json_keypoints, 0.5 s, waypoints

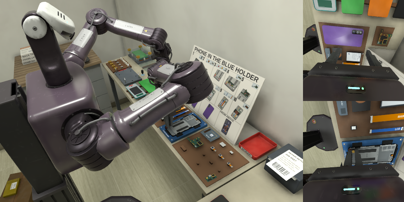R 422 19 40, 0 0 -100, 100 0 0, 8. L 527 223 96, 0 0 -100, 100 0 0, 81. Base. Camera 75 -651 723, 31 75 -58, 88 -45 -11
{"right": {"points": [421.9, 19.0, 160.0, 407.7, 18.5, 40.0, 436.1, 18.5, 40.0]}, "left": {"points": [527.7, 223.0, 216.4, 577.6, 222.9, 96.2, 476.6, 223.1, 96.7]}, "base": [0.0, 0.0, 0.000]}

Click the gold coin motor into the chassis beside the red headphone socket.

{"right": {"points": [421.4, 19.6, 153.3, 404.9, 18.9, 33.3, 438.3, 18.8, 33.3]}, "left": {"points": [527.8, 222.2, 216.4, 577.7, 222.2, 96.2, 476.7, 222.4, 96.7]}, "base": [-0.3, 0.3, 0.000]}
